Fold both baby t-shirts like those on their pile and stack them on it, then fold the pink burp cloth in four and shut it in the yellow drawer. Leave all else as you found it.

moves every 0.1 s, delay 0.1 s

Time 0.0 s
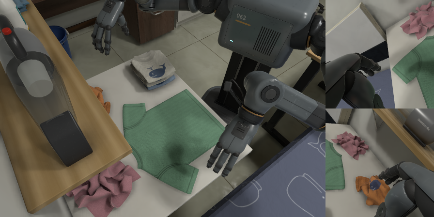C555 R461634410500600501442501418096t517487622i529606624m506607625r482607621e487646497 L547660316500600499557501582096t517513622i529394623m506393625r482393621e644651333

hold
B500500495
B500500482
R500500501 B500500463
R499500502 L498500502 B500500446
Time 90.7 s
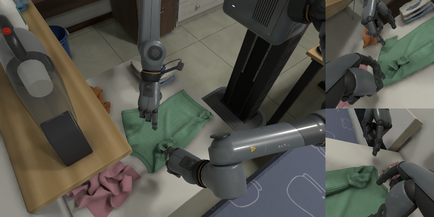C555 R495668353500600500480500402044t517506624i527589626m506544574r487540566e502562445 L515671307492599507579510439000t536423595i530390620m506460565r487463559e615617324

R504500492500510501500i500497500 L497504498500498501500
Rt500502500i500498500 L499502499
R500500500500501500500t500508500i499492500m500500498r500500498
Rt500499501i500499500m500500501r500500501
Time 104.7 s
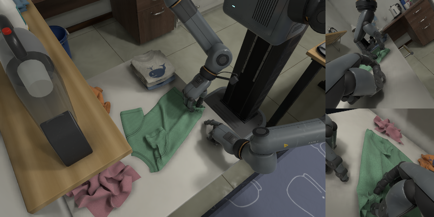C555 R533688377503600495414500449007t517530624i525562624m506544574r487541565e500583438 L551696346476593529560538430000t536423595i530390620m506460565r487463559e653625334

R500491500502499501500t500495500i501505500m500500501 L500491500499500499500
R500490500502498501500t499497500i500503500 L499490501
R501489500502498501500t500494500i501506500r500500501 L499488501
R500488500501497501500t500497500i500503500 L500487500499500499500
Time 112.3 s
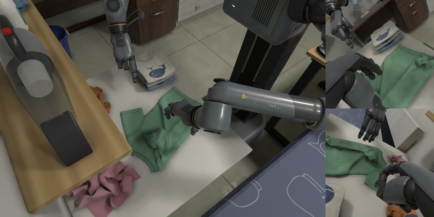C555 R470660403500600500517500401000t535578594i530610621m506540565r487537559e493560490 L519668348496600505559506419076t517499624i528408625m506406624r483408621e623619324

R494498509e500502508 L472500512499502500500t500497500m500505500
R493498509499498500500e500503509 L471502513499502500500t500497500i500505500m500505500r500505500
R492497509499498500500e500505510 L468503514499503500500t500497500i500504500m500505500r500504500
R491497510499498500500e499507511 L466504516498503499500t500493500i500505500m500505500r500505500
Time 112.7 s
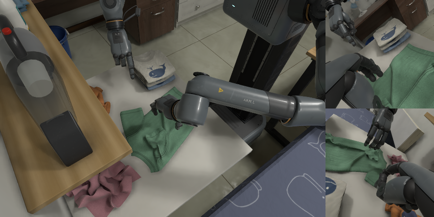C555 R467659406500600499520499402000t535578594i530610621m506540565r487537559e493561493 L507669353498600504556504417067t517496624i527413625m506412624r484413621e609621326

R490497510498498499500e499509513 L464506517498503499500t500492500i500505500m500505500r500505500
R490498511498498499500e499510514 L464508517499503500500t500490500i500505500m500505500r500505500
R490498511498498499500e499510513 L465509518499504500500t500497500i500505500m500505500r500505500
R490498510497498500500e499509511 L467509517499503500500t500497500i500505500m500505500r500505500
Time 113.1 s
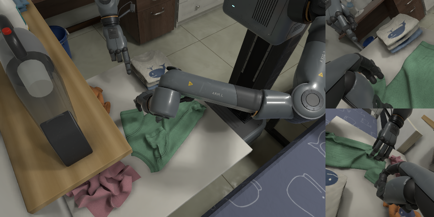C555 R463658411501600497522497403000t535578594i530610621m506540565r487537559e492564498 L491672360500600502552502415051t517487624i527419625m506419624r484419621e592623332

R491498509497498500500e500508509 L469510516499503501500t500497500i500505500m500505500r500505500
R492498508498498499500e500508508 L473511514499503501500i500505500m500505500r500505500
R493498506498498499500e499508506 L476510512499502500500t500496500i500505500m500505500r500505500
R494499506e499507506 L480509509499502500500t500496500i500505500m500505500r500505500
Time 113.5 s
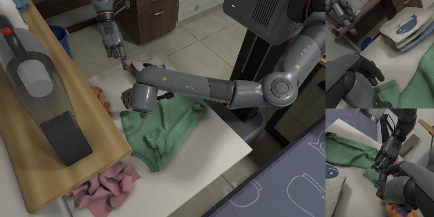C555 R459657415502600493525493404000t535578594i530610621m506540565r487537559e492568503 L478676367500600501548501412042t517484624i526426625m506425624r485425621e577622342

R496500505499499500500e500506506 L485510508t500495500m500504500
R497499503e500505504 L491509505499501501500t500495500i500502500r500502500
Re500504503 L496508502t500497499i500502500
R500499500 L498508501t500494499i500504500m500502500r500501500
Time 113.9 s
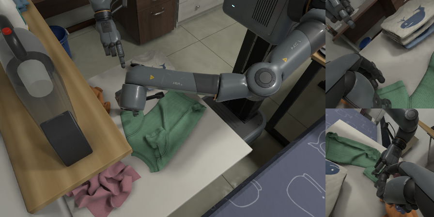C555 R457657416502600492527491404000t535578594i530610621m506540565r487537559e492571505 L473680370500600500546500411032t517478624i526430625m506430624r485429621e569621350

R500500501 L500509501t500499500i500501500m500500501
Re499505502 L500508500t500495500i500502500m500501500
L500508500t500501500i500498500
L500508501t500501500i500499500
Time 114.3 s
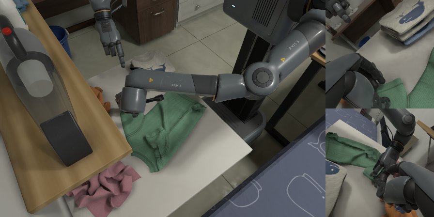C555 R457657417502600492527492404000t535578594i530610621m506540565r487537559e492572506 L472684370500600500546500411027t517475624i525432625m506430625r485430621e568622351

R500500500e500505503 L500508500
Re499506502 L500507500
L500507500
L500506500
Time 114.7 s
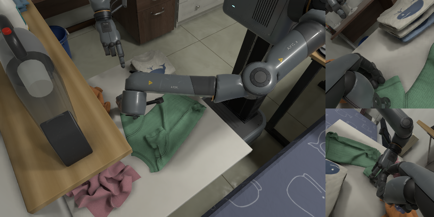C555 R457657417502600492527492404000t535578594i530610621m506540565r487537559e492574507 L472688370500600500546500411028t517476623i526431625m506431624r485430621e567623353

hold
hold
R499501500
Lt500499500i500499500
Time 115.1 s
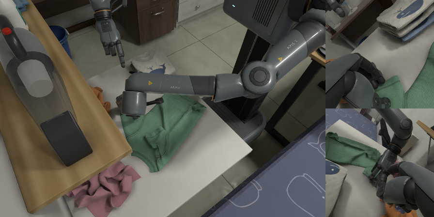C555 R457657417502600492527492404000t535578594i530610621m506540565r487537559e492574507 L472688370500600500546500411028t517476623i525432625m506431624r485430621e567624354

hold
Lt500498500i500501500m500501500r500502500
L501503499t500497500r501506500
L501503498t500493499i500503500
L502503497m500501500r500504500
L502503497t500495499i500503500m500502500r500502500
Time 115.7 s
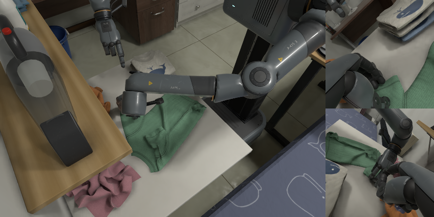C555 R457657417502600492527492404000t535578594i530610621m506540565r487537559e492574507 L472688370500600500546500411026t517474624i525432624m506432624r486434621e567624353

L502503497i500503500r500502500
L502503497t500497500m500502500r500502500
L502503497i500503500m500502500r500502500
L502503496t500498500m500502500r500502500
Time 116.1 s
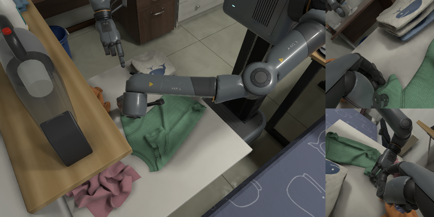C555 R457657417502600492526491404000t535578594i530610621m506540565r487537559e492574507 L473688369499600500546500411017t517468623i525435624m506434624r486438621e568624353

L502503496t500497499i500503499m500502500r500502500
L502503496i500503499m500502500r500502500
L502503497r500502500
hold
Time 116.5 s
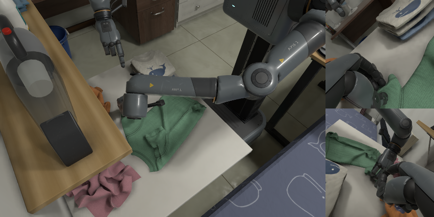C555 R457657417502600492526491404000t535578594i530610621m506540565r487537559e492574507 L473688368499600500546500411011t517465622i525438624m506437624r486440621e568624352

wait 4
Lm500501500
hold
hold
Li500501500
hold
hold
Lt500499500
hold
hold
L502497497503499501500r500501500
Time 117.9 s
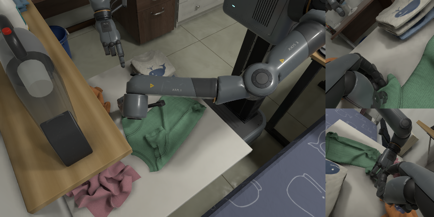C555 R457657417502600492527491404000t535578594i530610621m506540565r487537559e492574507 L473688368499600500546500411008t517464622i525440623m506438624r486441621e568624352

L503492496505499502500
L503488496506499503500
L504486497507498503500
L505486496508497504500
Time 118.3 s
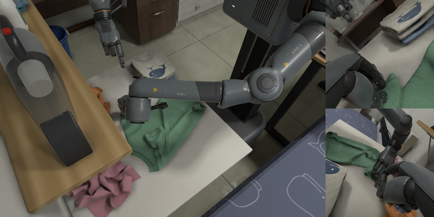C555 R457657417502600492527492404000t535578594i530610621m506540565r487537559e492574507 L474684367496600507547508412008t517463622i525440623m506438624r486442621e571625349

L505486495508497505500t500504502i500498501m500501501r500502500
L506486494508496505500t500501502i500501501m500503501r500505500
L507486493509496505500i500502501m500504501
L509487493510495506500t500496500i500504500m500505500r500504500e521506487
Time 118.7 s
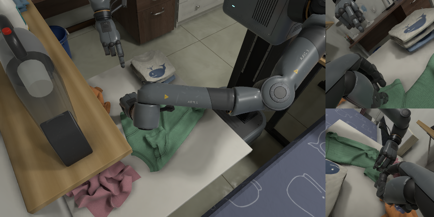C555 R457657417502600492527491404000t535578594i530610621m506540565r487537559e492574507 L476678365488598518551522417009t517466623i525439625m506440625r487446621e578627344

L510489492510494506500t500495500i500505500m500506500e524508488
L509492493508495505500i500505500m500506500
L504496496t500496500i500505500m500505500
Lt500499499i500501499m500501499
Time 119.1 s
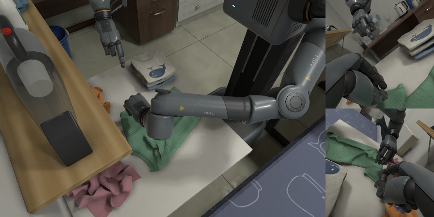C555 R457657417502600492527492404000t535578594i530610621m506540565r487537559e492574507 L480674362479593529554536424000t517461624i524445625m506447625r487448621e587631340

Lt500495499i500503499m500502499
Lt500493498i500504499m500502499
L499501502498501499500t500496499i500502500m500501500r500499500
L496502504496502497500t500500499i500501500m500499500r500498500
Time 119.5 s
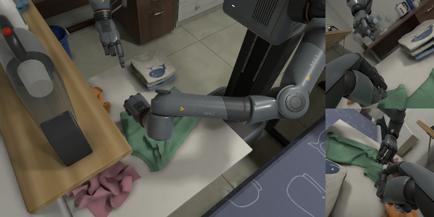C555 R457657417502600492527492404000t535578594i530610621m506540565r487537559e492574507 L479674362479593529554536424000t517458623i524447625m506449624r487448621e587631339

L494503506495502496500t500508500i501493500m500492500r499492500
L493504507494502496500t500503501i500499500m500497500r500497500
L494505507493503496500t500507501i501494500m500493500r499494500
L494504507493503496500t500502500i500498500m500497500r500498500
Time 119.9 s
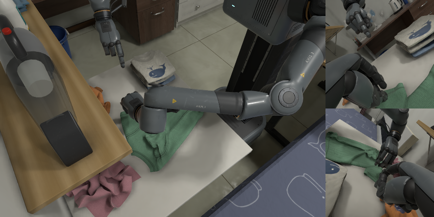C555 R457657417502600492526492404000t535578594i530610621m506540565r487537559e492574507 L477676365485596522553527419003t517463624i524443625m506444625r487443621e583629341

L494505506494503496500t500507500i501493500m500492500r499493500
L494507506493503496500t500501500i500499500m500499500r500499500
L494507507493503496500t500506500i501494500m500495500r500495500
L495507507492503496500t500502500i500499500m500499500r500499500
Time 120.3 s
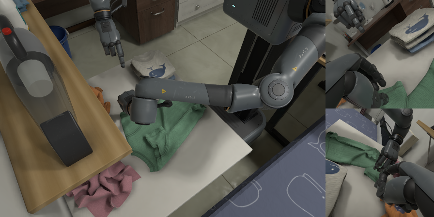C555 R457657417502600492526492404000t535578594i530610621m506540565r487537559e492574507 L475678367492599514551516415013t516468624i525439625m506438624r486438621e576625345

L495508506492503496500t500507500i501493500m500494500r499493500
L495508506493503496500t500501500i500499500m500499500r500498500
L497509504495503497500t500505500i500495500m500495500r500495500
L498508502496502498500m500497500
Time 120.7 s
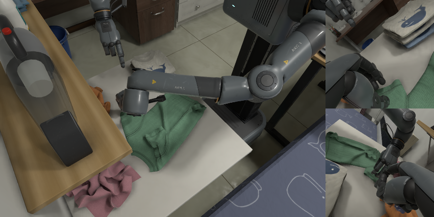C555 R457657417502600492527492404000t535578594i530610621m506540565r487537559e492574507 L473682369499600503547503412022t516472624i525434625m506434624r486433621e570623349

L499509501
L500508501
L500508500
L500508500
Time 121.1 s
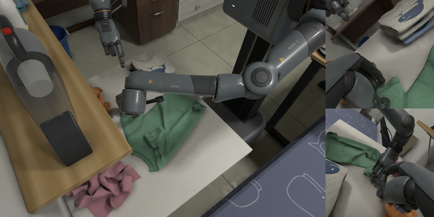C555 R457657417502600492527492404000t535578594i530610621m506540565r487537559e492574507 L473686370500600500546500411028t516476624i526431625m506431624r485430621e568623352

L500507500
L500506500
L500504500
hold
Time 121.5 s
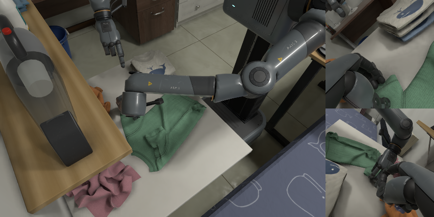C555 R457657417502600492527492404000t535578594i530610621m506540565r487537559e492574507 L472688370500600500546500411028t516476624i526431625m506431624r485430621e567624354

Lt500499500
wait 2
L501504499t500497500i500503500m500502501r500503500
L502504498t501495499m500501500r501506500
L502504497t501490498i500505499m500502500
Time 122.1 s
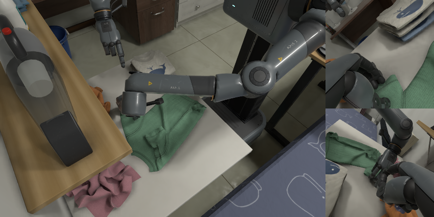C555 R457657417502600492527492404000t535578594i530610621m506540565r487537559e492574507 L472688370500600500546500411028t517476624i525431625m506432624r485431621e567624354

L502504497t501486497i499507498m500503499r500504500
L502503497
L502503497i500504499m500503499r500502500
L502502497t501496499i500503500m500502500r500502500
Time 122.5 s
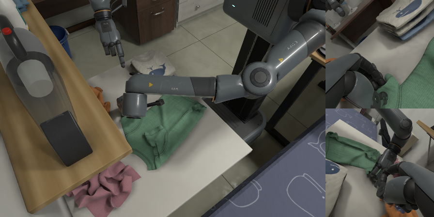C555 R457657417502600492527492404000t535578594i530610621m506540565r487537559e492574507 L473688369500600500546500411010t517463621i525439623m506435623r486437621e568624353

L502502497r500502500
L502502497t500498500i500502500m500502501r500502500
L502502497t500498500i500502500r500502500
Lt500497500i500503500m500502501r500503500
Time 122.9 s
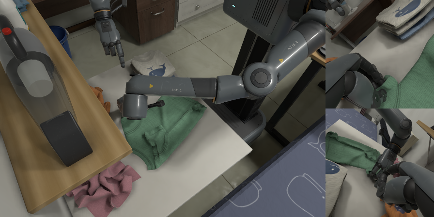C555 R457657417502600492526492404000t535578594i530610621m506540565r487537559e492574507 L473688368500600500546500411004t518460620i525441623m506438623r486439621e568624353

Li500503499m500502500
Lt500497499i500504499m500502500r500503500
Lt500496499m500502500
hold
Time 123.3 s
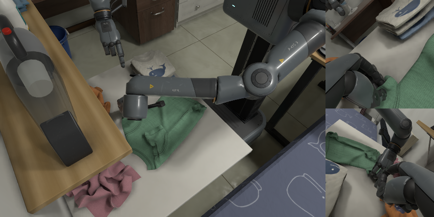C555 R457657417502600492526491404000t535578594i530610621m506540565r487537559e492574507 L473688368500600500546500411001t518459621i525442623m506441623r486442621e568624353

Li500504499r500501500
Lm500501501r500501500
Lt501496499
Li500505499m500502500r500501500
Lt501495499r500501500
Lr500502500
Lt500494498i500505498m500502500
Li500506498
Lr500501500
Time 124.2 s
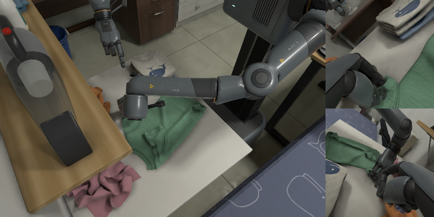C555 R457657417502600492527491404000t535578594i530610621m506540565r487537559e492574507 L473688368500600500546500411000t517458621i524443624m506444623r487446621e568624353

Lt501494498
L502502498500500500500
L502498498502499501500
L502493498505499502500
L502489497506499503500
L503487497507498504500
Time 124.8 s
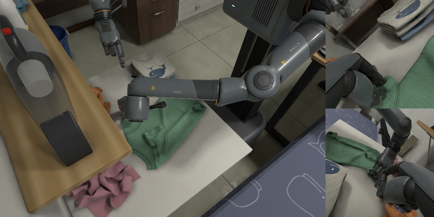C555 R457657417502600492527492404000t535578594i530610621m506540565r487537559e492574507 L474687367498600504547504412000t517458622i524443624m506444624r487447621e570625351

L504487496508497504500e514502487
L505486496508497504500
L506487495508496505500
L506487495509496505500
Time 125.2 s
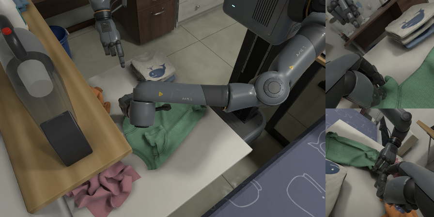C555 R457657417502600492527491404000t535578594i530610621m506540565r487537559e492574507 L475681366492599514549516414000t517458621i524443624m506444624r487447621e575626346

L507488494510495506500m500502499
L508488493511494507500
L511489491511493507500
L514489489511492508500
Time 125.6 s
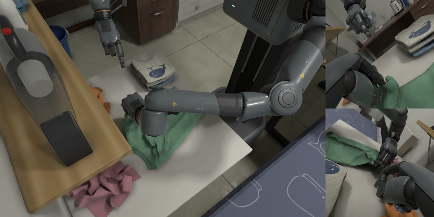C555 R457657417502600492527491404000t535578594i530610621m506540565r487537559e492574507 L478676364481594527553533422000t517458621i524443624m506444623r487447621e584630341

L517490487512491509500
L519491485512490509500
L519494485510489509500
L519496486509490509500t501494498e536514499
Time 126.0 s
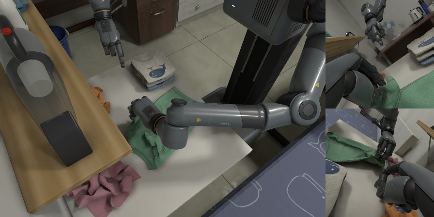C555 R457657417502600492527491404000t535578594i530610621m506540565r487537559e492574507 L484671359465585539557552436000t517458621i524443624m506444623r487447621e599637338

L518499486508491508500
L517502487507491508500
L516505488506491507500
L516506488506492507500
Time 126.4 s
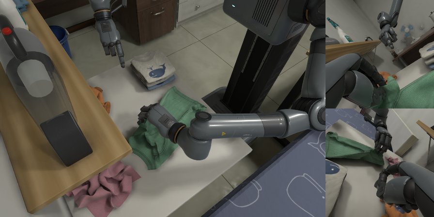C555 R457657417502600492527491404000t535578594i530610621m506540565r487537559e492574507 L491670353449575542558566452000t517458621i524443624m506444623r487447621e614643339

L514506489505493506500
L513507491504493505500
L511507492503494505500
L509507493502494504500t501494498
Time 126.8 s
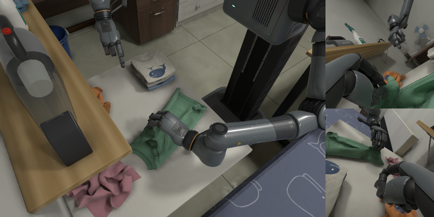C555 R457657417502600492527492404000t535578594i530610621m506540565r487537559e492574507 L497672349439568541556574462000t517458621i524443624m506444623r487447621e623649343

L507507495502495503500
L507508496502496503500
L506509496502496503500
L506510496501496502500
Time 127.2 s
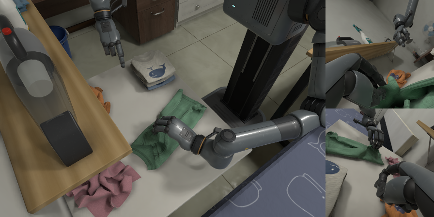C555 R457657417502600492527492404000t535578594i530610621m506540565r487537559e492574507 L500675345431562537554578470000t517458621i524443624m506444623r487447621e628653348

L504509497501497502500e505503505
L503509498501497501500
L503508498500498501500
L502507498500498501500
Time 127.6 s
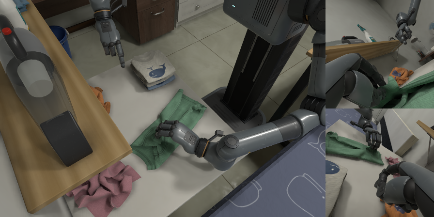C555 R457657417502600492527492404000t535578594i530610621m506540565r487537559e492574507 L502680344428559535554580475000t517458621i524443624m506444623r487447621e630655351

L501505500
hold
hold
hold
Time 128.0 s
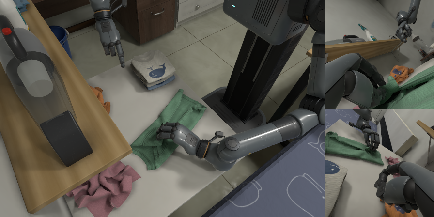C555 R457657417502600492527492404000t535578594i530610621m506540565r487537559e492574507 L503682344426559534553581476000t517458621i524443624m506444623r487447621e630656352

R504502491
R509505481
R512508473499499500500 L500500499
R514509469
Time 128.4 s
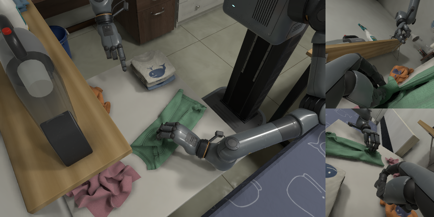C555 R459658412502600492527491404000t535578594i530610621m506540565r487537559e491574505 L503682344426559534553581475000t517458621i524443624m506444623r487447621e630656352

R515510466499499500500
R516511465498499500500
R517513464498499499500
R517514463498498499500
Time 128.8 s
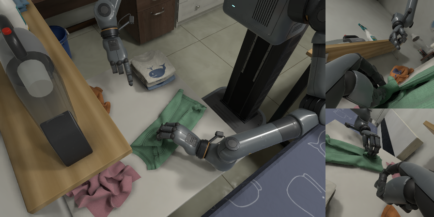C555 R466663397503599490528489405000t535578594i530610621m506540565r487537559e488577495 L503682344426559534553581476000t517458621i524443624m506444623r487447621e630656352

R516516463
R516517465498499500500
R515518469498498500500
R513519472498498500500
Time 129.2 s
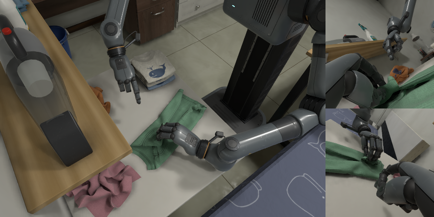C555 R473670381504599488531487406000t535578594i530610621m506540565r487537559e485583483 L503682344426559534554581476000t517458621i524443624m506444623r487447621e630656352

R512520473498498499500
R511521475497498500500
R510522480498498500500
R507520485498499500500
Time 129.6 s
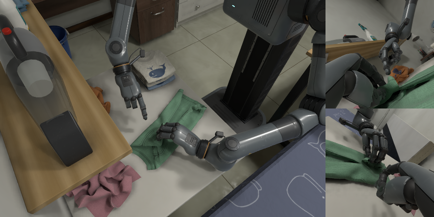C555 R478680370505599485534484407000t535578594i530610621m506540565r487537559e485593473 L503682344426559534554581476000t517458621i524443624m506444623r487447621e630656352

R504518491
R502516497499500500500
R501513499
R499512500
